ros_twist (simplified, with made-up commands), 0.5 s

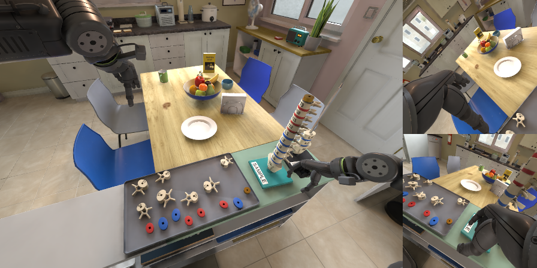R 353 -358 186, -13 34 -93, 97 23 -5, 29, tips 13 10 105, 12 68 105, 5 36 62, -8 34 55, -18 33 50. L 555 119 435, 0 0 -100, -100 0 0, 81, tips 13 10 103, 18 -89 104, 3 -90 105, -11 -90 102, -24 -88 86. Base. Head -8 44. Camera 134 -13 662, 71 -10 -70, -14 -99 0

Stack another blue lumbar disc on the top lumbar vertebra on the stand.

right_twist: {linear: {x: -0.013, y: 0.268, z: -0.064}, angular: {x: 0.09, y: 0.01, z: 0.87}}
right_gripper: {position: 0.030}
right_thumb: {thumb_x: 0.000, thumb_y: 0.000, thumb_z: 0.000}
right_index: {index_x: 0.000, index_y: 0.000, index_z: 0.000}
right_middle: {middle_x: 0.000, middle_y: 0.000, middle_z: 0.000}
right_ring: {ring_x: 0.000, ring_y: 0.000, ring_z: 0.000}
right_little: {little_x: 0.000, little_y: 0.000, little_z: 0.000}
left_twist: {linear: {x: 0.000, y: 0.000, z: 0.000}, angular: {x: 0.00, y: 0.00, z: 0.00}}
left_gripper: {position: 0.081}
left_thumb: {thumb_x: 0.000, thumb_y: 0.000, thumb_z: 0.000}
left_index: {index_x: 0.000, index_y: 0.000, index_z: 0.000}
left_middle: {middle_x: 0.000, middle_y: 0.000, middle_z: 0.000}
left_ring: {ring_x: 0.000, ring_y: 0.000, ring_z: 0.000}
left_little: {little_x: 0.000, little_y: 0.000, little_z: 0.000}
cmd_vel: {linear: {x: 0.000, y: 0.000}, angular: {z: 0.000}}
head: {pan: 0.00, tilt: 0.00}
